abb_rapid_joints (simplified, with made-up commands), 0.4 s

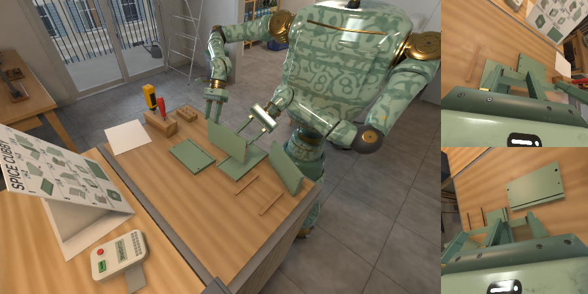R joints 39 76 -52 128 68 -63 -96, 444 -299 181, 54 21 -82, -10 -95 -30, 52. L joints 55 3 -82 104 34 -100 -55, 450 -121 181, 72 -31 -62, -9 -93 36, 52. Torso joints 380. Base. Camera 973 219 704, -55 -48 -68, -66 75 -1
T_ROB_R: MoveAbsJ [39.5,75.9,-52.1,128.1,67.9,-63.0,-96.1], v10, fine, tool0;
T_ROB_R: g_MoveTo 51.9;
T_ROB_L: MoveAbsJ [54.8,3.1,-81.9,104.3,34.0,-100.2,-54.5], v10, fine, tool0;
T_ROB_L: g_MoveTo 51.8;
Set_torso [380.4];
Set_base [0.0,0.0,0.0];

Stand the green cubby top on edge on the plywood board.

T_ROB_R: MoveAbsJ [42.0,69.3,-52.3,124.6,68.3,-65.2,-97.8], v80, fine, tool0;
T_ROB_R: g_MoveTo 50.0;
T_ROB_L: MoveAbsJ [55.5,5.3,-80.5,104.0,33.9,-97.9,-54.6], v60, fine, tool0;
T_ROB_L: g_MoveTo 49.9;
Set_base [0.1,0.1,0.0];
